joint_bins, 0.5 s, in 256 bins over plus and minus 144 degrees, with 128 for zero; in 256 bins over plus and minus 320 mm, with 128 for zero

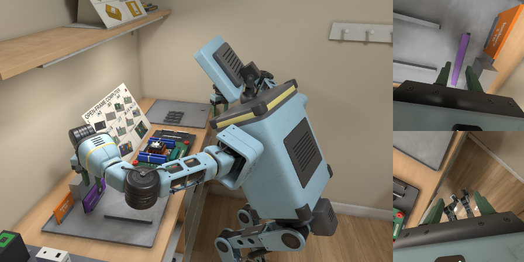R joints 128 53 -79 126 -78 101 -86, 410 -221 113, 0 0 -100, -33 -94 0, 70. L joints 139 79 -97 88 -87 99 -53, 476 555 95, 0 0 -100, 88 47 0, 36. Torso joints 317. Base. Camera -310 963 786, 52 -70 -50, -80 -60 2

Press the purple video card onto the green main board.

128 128 128 128 128 128 128 161 126 128 126 129 128 124 128 82 128 128 128 128
